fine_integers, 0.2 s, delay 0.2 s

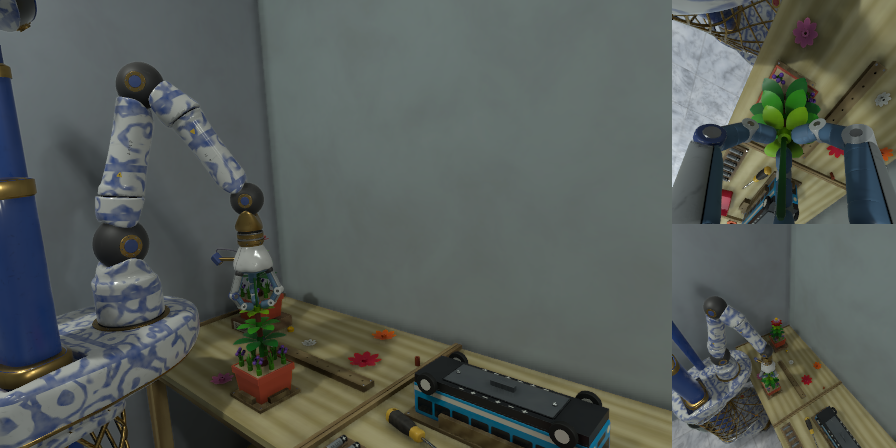R 239 -207 219, -2 -1 -100, 98 -21 -2, 20, tips 0 -18 133, 15 9 132, -16 9 132. Base. Camera -552 -942 599, 83 53 -18, 53 -85 -6
23936,-20698,21883,-24437,-19650,357,2004,0,-1811,13267,1545,905,13221,-1566,898,13235,0,0,0

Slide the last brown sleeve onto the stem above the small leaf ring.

24060,-20699,27357,-24440,-19653,351,2084,0,-1821,13262,1568,907,13216,-1506,849,13232,13,11,3
